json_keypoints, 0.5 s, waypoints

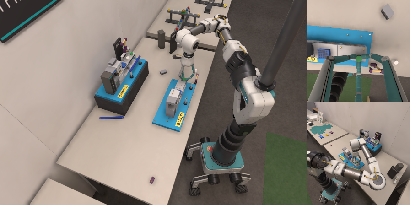R 305 -338 108, 3 -2 -100, -75 -66 -1, 16, tips 0 -14 198, 12 8 198, -13 7 199. Base. Camera 523 585 1084, 0 -60 -80, -100 5 -3
{"arm": {"points": [301.1, -335.3, 228.4, 318.1, -325.9, 108.6, 291.3, -349.6, 108.3], "thumb": [0.0, -13.5, 198.4], "index": [12.2, 8.1, 198.5], "middle": [-12.7, 7.2, 198.7]}, "base": [0.0, 0.0, 0.000]}

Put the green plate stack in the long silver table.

{"arm": {"points": [301.5, -334.9, 220.7, 313.0, -330.3, 100.9, 297.2, -344.2, 100.7], "thumb": [0.0, -10.7, 197.4], "index": [7.4, 5.6, 196.3], "middle": [-7.0, 4.4, 196.3]}, "base": [-0.1, -0.1, 0.000]}
